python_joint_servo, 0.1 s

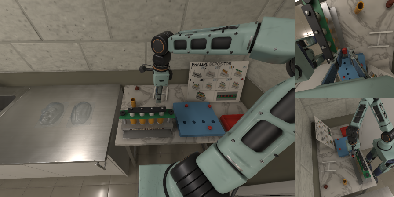R joints 63 40 99 117 -42 75 -39, 398 64 219, 0 0 -100, 100 0 0, 20. Torso joints 412. Base. Camera -1 132 647, 68 -2 -74, -3 -100 0
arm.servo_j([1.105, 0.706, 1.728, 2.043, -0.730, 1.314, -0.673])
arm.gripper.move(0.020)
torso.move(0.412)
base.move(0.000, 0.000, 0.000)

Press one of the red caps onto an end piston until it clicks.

arm.servo_j([1.025, 0.649, 1.759, 2.008, -0.658, 1.332, -0.608])
arm.gripper.move(0.011)
